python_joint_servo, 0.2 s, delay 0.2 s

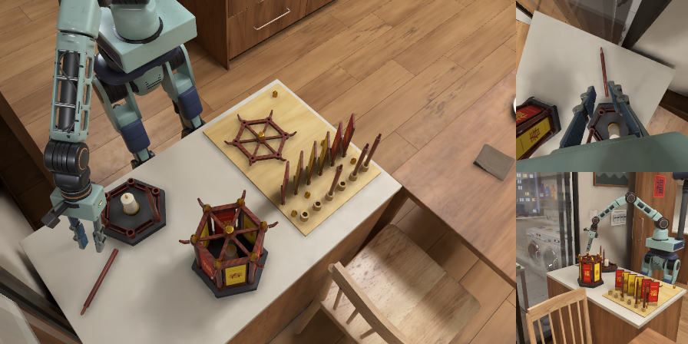R joints 38 48 -9 81 7 36 4, 495 -464 182, 16 -21 -97, -79 -61 0, 31. Torso joints 436. Base. Camera 1042 -461 1190, -37 37 -85, 66 75 4
arm.servo_j([0.671, 0.846, -0.151, 1.409, 0.116, 0.636, 0.074])
arm.gripper.move(0.031)
torso.move(0.436)
base.move(0.000, 0.000, 0.000)

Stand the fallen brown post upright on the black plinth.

arm.servo_j([0.681, 1.125, -0.183, 1.136, 0.148, 0.642, 0.174])
